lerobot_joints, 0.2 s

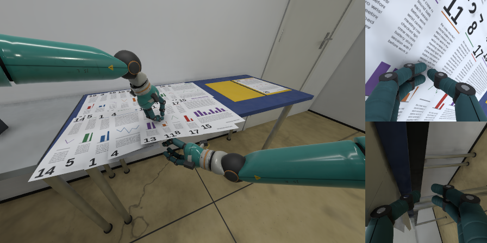R joints 54 27 -87 65 -114 -23 -7, 508 57 704, 51 82 -26, -13 -22 -97, 17, tips 0 -18 146, 12 16 146, -12 17 147. L joints 68 31 -61 60 -117 55 10, 638 95 768, 36 -24 -90, 77 -48 43, 1, tips 0 10 145, 12 -8 146, -12 -8 146. Torso joints 475. Base. Head 0 35. Camera 196 0 1044, 82 0 -57, 0 -100 0
{"right_j1.pos": 53.8, "right_j2.pos": 26.9, "right_j3.pos": -87.3, "right_j4.pos": 64.9, "right_j5.pos": -114.4, "right_j6.pos": -22.8, "right_j7.pos": -6.9, "right_grip.pos": 14, "right_thumb_x.pos": 0.0, "right_thumb_y.pos": -17.9, "right_thumb_z.pos": 145.5, "right_index_x.pos": 11.5, "right_index_y.pos": 16.4, "right_index_z.pos": 146.2, "right_middle_x.pos": -11.5, "right_middle_y.pos": 16.8, "right_middle_z.pos": 146.7, "left_j1.pos": 68.3, "left_j2.pos": 30.7, "left_j3.pos": -60.5, "left_j4.pos": 60.4, "left_j5.pos": -117.4, "left_j6.pos": 55.1, "left_j7.pos": 9.7, "left_grip.pos": 1, "left_thumb_x.pos": 0.0, "left_thumb_y.pos": 10.3, "left_thumb_z.pos": 145.5, "left_index_x.pos": 11.5, "left_index_y.pos": -7.6, "left_index_z.pos": 145.6, "left_middle_x.pos": -11.5, "left_middle_y.pos": -8.0, "left_middle_z.pos": 145.7, "t1.pos": 475.0, "forward.pos": 0.0, "left.pos": 0.0, "turn_left.pos": 0.0, "pan.pos": 0.0, "tilt.pos": 35.0}

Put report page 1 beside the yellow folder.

{"right_j1.pos": 51.3, "right_j2.pos": 31.8, "right_j3.pos": -78.2, "right_j4.pos": 76.6, "right_j5.pos": -109.0, "right_j6.pos": -13.4, "right_j7.pos": -17.4, "right_grip.pos": 14, "right_thumb_x.pos": 0.0, "right_thumb_y.pos": -17.8, "right_thumb_z.pos": 145.5, "right_index_x.pos": 11.5, "right_index_y.pos": 16.5, "right_index_z.pos": 146.2, "right_middle_x.pos": -11.5, "right_middle_y.pos": 16.8, "right_middle_z.pos": 146.6, "left_j1.pos": 68.3, "left_j2.pos": 30.6, "left_j3.pos": -60.5, "left_j4.pos": 60.0, "left_j5.pos": -117.3, "left_j6.pos": 54.9, "left_j7.pos": 9.4, "left_grip.pos": 3, "left_thumb_x.pos": 0.0, "left_thumb_y.pos": 10.3, "left_thumb_z.pos": 145.5, "left_index_x.pos": 11.5, "left_index_y.pos": -11.5, "left_index_z.pos": 147.7, "left_middle_x.pos": -11.5, "left_middle_y.pos": -12.0, "left_middle_z.pos": 147.7, "t1.pos": 474.7, "forward.pos": 0.0, "left.pos": -0.1, "turn_left.pos": 0.0, "pan.pos": 0.0, "tilt.pos": 35.0}
